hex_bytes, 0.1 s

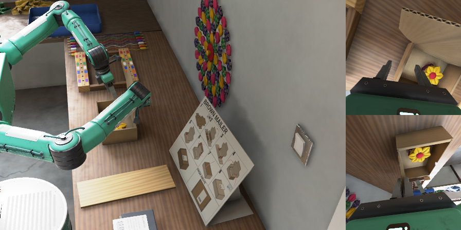R -140 998 1376, -16 76 63, -97 0 -25, 7. L -262 1050 1561, 25 97 3, 46 -9 -89, 66. Base. Camera 1963, 2 60 80, 100 -3 0

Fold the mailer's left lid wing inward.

800800800800800800F0382E79679A7C773A68D678800800800
